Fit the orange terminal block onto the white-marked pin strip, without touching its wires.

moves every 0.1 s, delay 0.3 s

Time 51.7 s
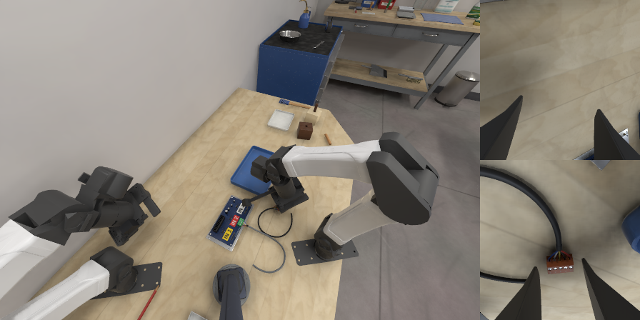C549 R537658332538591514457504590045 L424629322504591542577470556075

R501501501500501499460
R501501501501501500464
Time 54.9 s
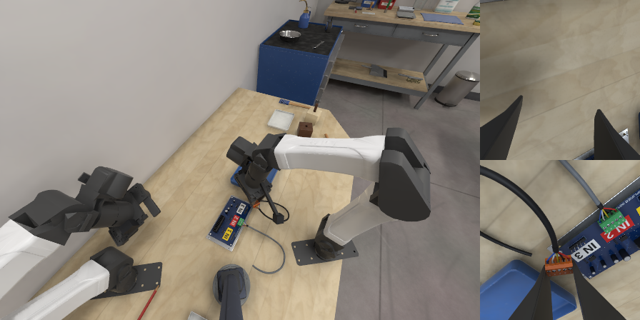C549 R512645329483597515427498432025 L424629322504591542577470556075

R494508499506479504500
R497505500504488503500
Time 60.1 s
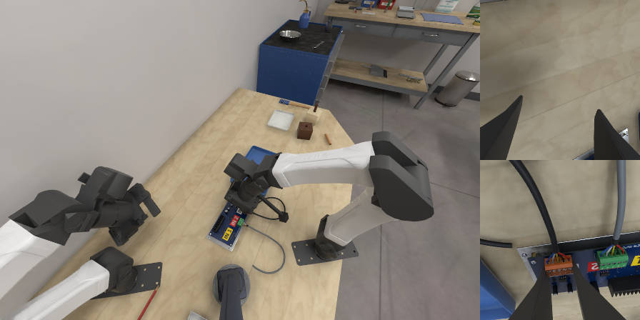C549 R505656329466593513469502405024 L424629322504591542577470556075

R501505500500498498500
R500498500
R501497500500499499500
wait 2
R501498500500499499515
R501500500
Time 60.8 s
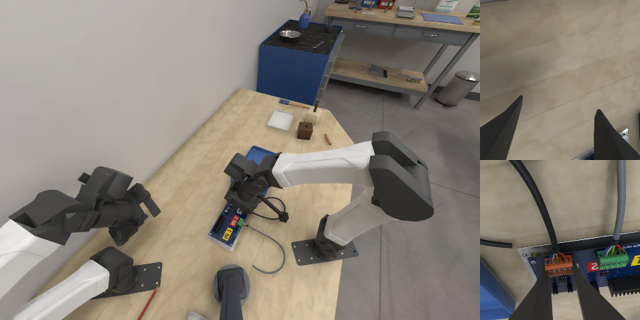C549 R505655329466593513469502405024 L424629322504591542577470556075

hold
R501498499
R502492499
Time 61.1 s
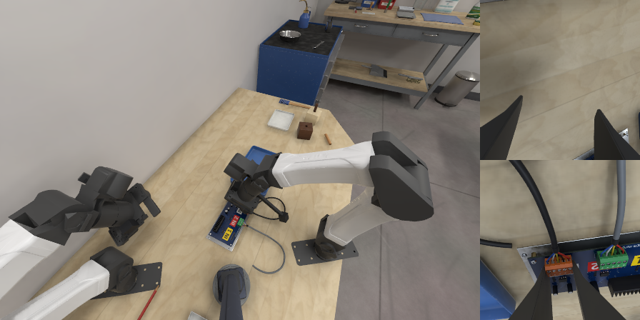C549 R505655329466593513469502405029 L424629322504591542577470556075

R503485499
R505472498
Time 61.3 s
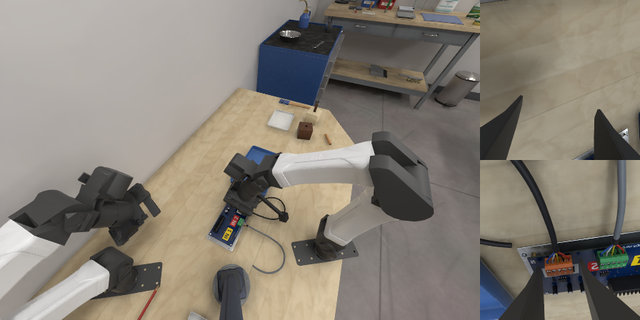C549 R505655329466593513469502405039 L424629322504591542577470556075

R506460497
R506454496
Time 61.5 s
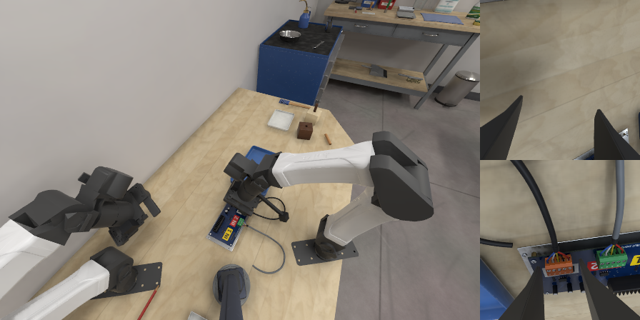C549 R505654329467593513470502405039 L424629322504591542577470556075

R507456497
R505471497
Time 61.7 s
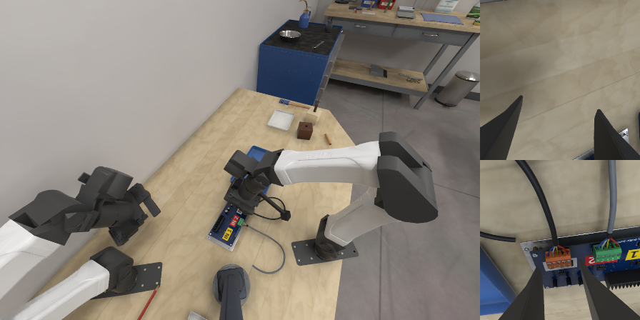C549 R506652328467594512470502405039 L424629322504591542577470556075

R503486498
hold
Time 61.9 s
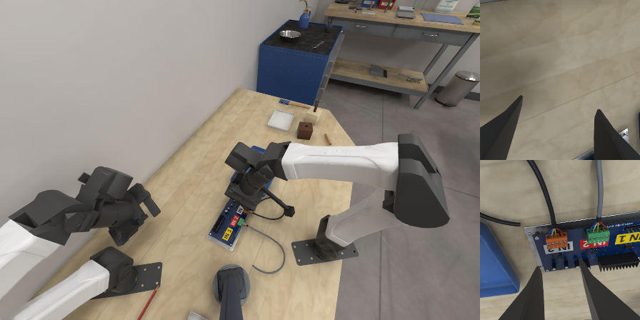C549 R507644328467593513470502405039 L424629322504591542577470556075

hold
hold
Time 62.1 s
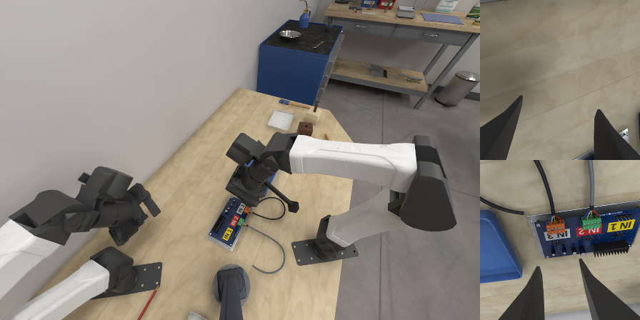C549 R508635327466593513470502405039 L424629322504591542577470556075

hold
hold
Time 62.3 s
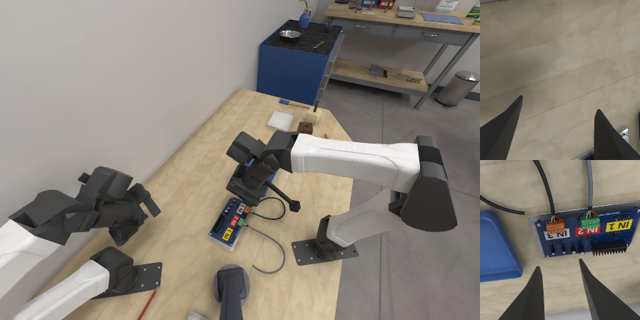C549 R509635327467594512470502405039 L424629322504591542577470556075

hold
hold
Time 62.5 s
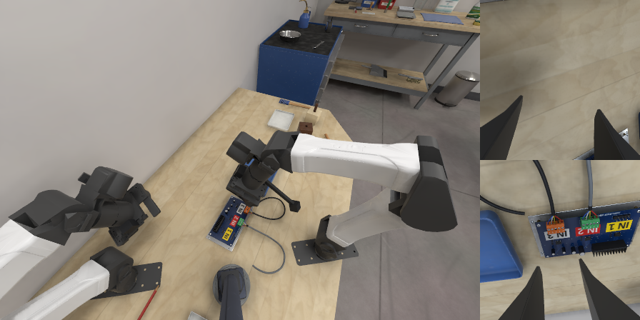C549 R509635327467594512470502405039 L424629322504591542577470556075

hold
hold
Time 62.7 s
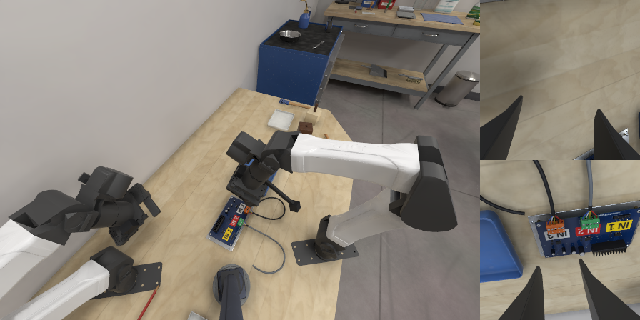C549 R509635327467594512470502405039 L424629322504591542577470556075

hold
hold
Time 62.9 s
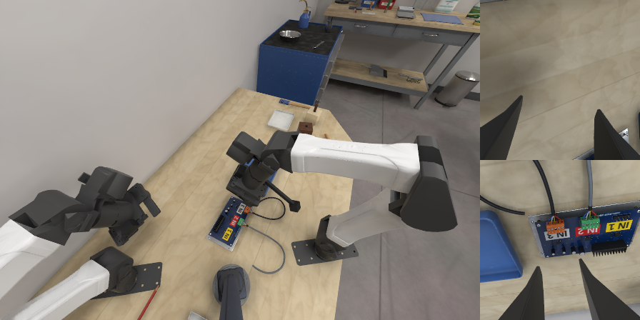C549 R509635327467594512470502405039 L424629322504591542577470556075

done
